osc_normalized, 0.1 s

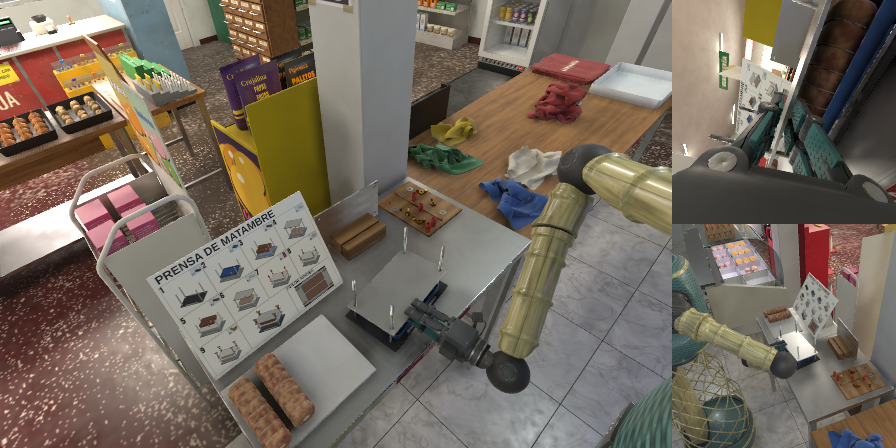R 569 -127 934, 99 14 3, 3 -1 -100, 13. Base. Camera 275 301 1722, 59 -43 -69, -65 -76 -8

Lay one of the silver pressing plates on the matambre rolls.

[-0.024, -0.005, -0.017, 0.000, 0.000, 0.000, 0.77, 0.000, 0.000, 0.000]
